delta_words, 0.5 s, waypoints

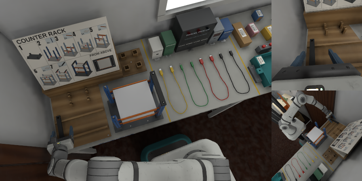R -391 1027 122, -23 61 76, 96 1 28, 81. Camera 1894, -1 95 32, 100 1 0

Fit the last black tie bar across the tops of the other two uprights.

R left 3 down 32 away 11 tipaway 0
